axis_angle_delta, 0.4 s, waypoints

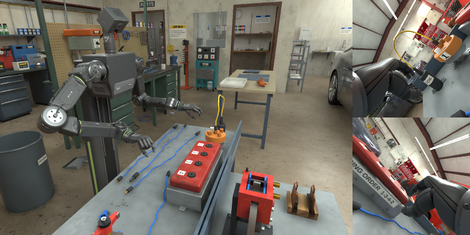R 431 -280 149, 63 -23 -74, 76 1 65, 21, tips 12 16 105, 13 63 105, 6 36 62, -8 34 55, -18 33 50. L 481 276 141, 64 21 -74, -77 12 -63, 36, tips 13 -15 105, 20 -64 106, 5 -64 105, -8 -34 56, -18 -33 50. Base. Camera 893 -1053 647, -37 86 -35, 92 39 -2

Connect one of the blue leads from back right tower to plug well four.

right position: -3.4 -5.3 -5.6; rotation: -0.57 0.71 -0.41 32.5; thumb: 0.0 -0.1 0.0; index: 0.0 0.1 0.0; middle: 0.0 0.0 0.0; ring: 0.0 0.0 0.0; little: 0.0 0.0 0.0
left position: -0.6 -2.3 -5.6; rotation: 0.72 0.63 0.29 30.3; gripper: 3.6; thumb: 0.0 0.0 0.0; index: 0.0 0.0 0.0; middle: 0.0 -0.1 0.0; ring: 0.0 0.0 0.0; little: 0.0 0.0 -0.1
